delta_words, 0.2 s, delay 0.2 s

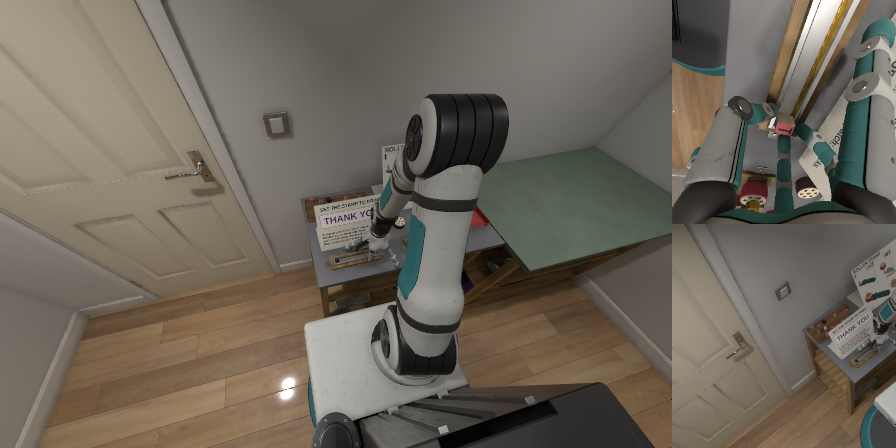R 147 784 456, -1 100 6, 36 -5 93, 32, tips 0 -25 147, 108 -35 133, 14 19 146, -13 19 147, -107 -35 133. Base. Camera 818, 0 80 60, 100 0 0

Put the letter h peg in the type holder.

R left 4 up 23 away 4 ccw 8 close 1t500500500i504499496m500500500r500500500l495499496
